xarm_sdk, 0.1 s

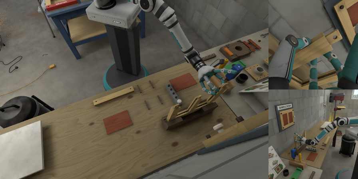R 378 839 233, 70 72 -1, 72 -70 0, 41, tips 0 -24 148, 111 -36 129, 17 26 148, -17 26 148, -112 -37 129. Base. Camera 884 621 906, -44 -26 -86, -40 91 -7
arm.set_servo_cartesian([377.6, 838.9, 232.8, 172.2, -89.5, 53.5])
arm.set_gripper_position(223)
arm.move_thumb(0.0, -23.6, 148.0)
arm.move_index(111.3, -36.4, 129.4)
arm.move_middle(17.1, 25.9, 147.9)
arm.move_ring(-17.4, 26.2, 147.9)
arm.move_little(-112.1, -36.6, 129.2)
base.move(0.0, 0.0, 0.0)

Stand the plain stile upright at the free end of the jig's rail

arm.set_servo_cartesian([377.6, 839.0, 228.7, 172.1, -89.5, 53.6])
arm.set_gripper_position(143)
arm.move_thumb(0.0, -6.3, 139.2)
arm.move_index(111.8, -36.6, 128.9)
arm.move_middle(12.6, 13.0, 142.8)
arm.move_ring(-12.4, 12.2, 142.7)
arm.move_little(-112.0, -36.7, 129.2)
